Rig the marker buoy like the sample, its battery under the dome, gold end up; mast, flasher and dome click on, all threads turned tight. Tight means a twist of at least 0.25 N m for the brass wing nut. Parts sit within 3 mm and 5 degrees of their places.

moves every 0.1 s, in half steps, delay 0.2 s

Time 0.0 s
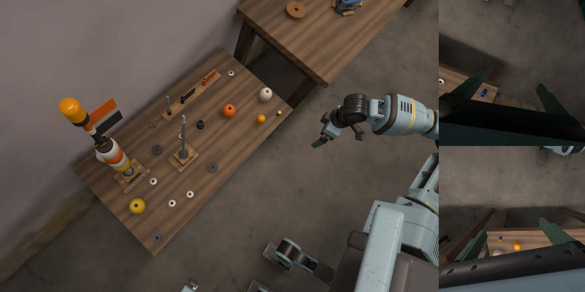C570 R624716340499600500446500416110e696650314 L498725201500600501446500416110e500681124

hold
B504499501
B513495502
B526489504
B539484506
B550481508
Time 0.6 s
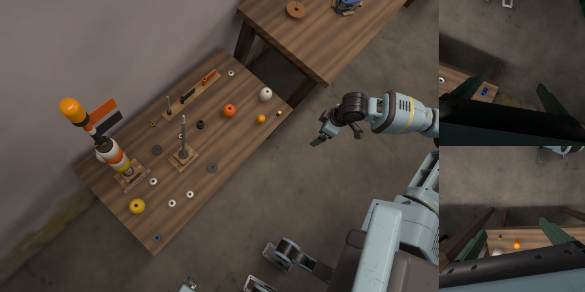C570 R622715342499600501447500415110e694650316 L497725203499600501447501415110e499681125

B556478509
B558477509
B556478509
B552480508
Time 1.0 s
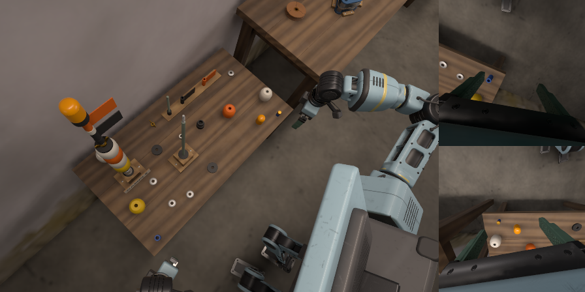C570 R604716361499600500449500414110e679650334 L482725218500600501449500414110e488681139

B545483507
B535486506
B522491504
hold
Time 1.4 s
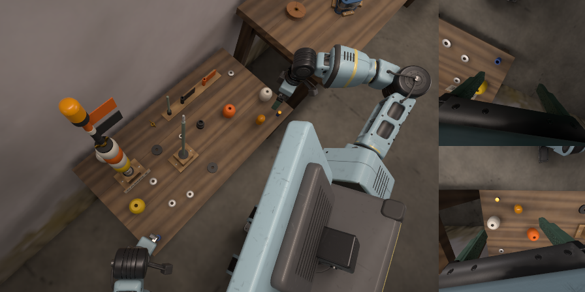C570 R587716377500600500451500413110e661650355 L468725232500600500451500413110e474681155

hold
hold
hold
hold
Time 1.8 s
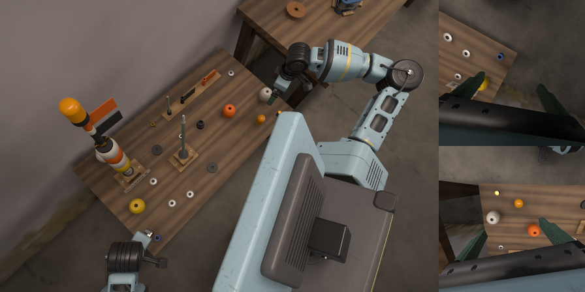C570 R583715381499600500451500413110e656650360 L465725236500600501451500413110e471681159

hold
hold
R492502495502494502460 L498494496500508502500
R478506492504484502460 L492486493502520502500
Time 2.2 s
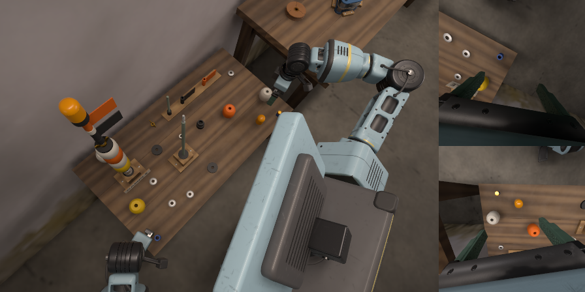C570 R583716382499600500451500413110e656650360 L465725236500600501451500413110e471681159

R455512481508466505460 L485474487504542504500
R432518471511448509460 L479464480503562508500
R415524460515434511471 L478456476505576510500
R407528455517428511500 L475454478505582510500
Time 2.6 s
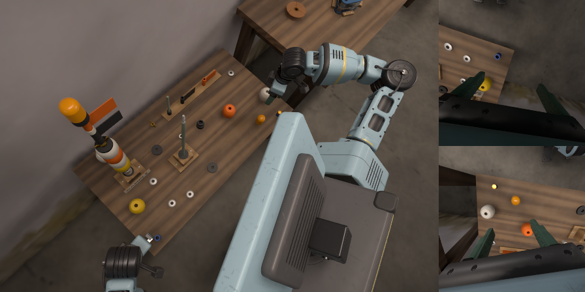C570 R578717380497600503463502407076e654654362 L463722234498600502438500422110e472680157

R405530449517426513500 L475458480505584510500e510478469
R406530447515426513500e432618519 L475460484505582512500
R408528443515428511500e427600513 L475466486505580516500
R410530439517430511500e425588505 L477472490504580522500
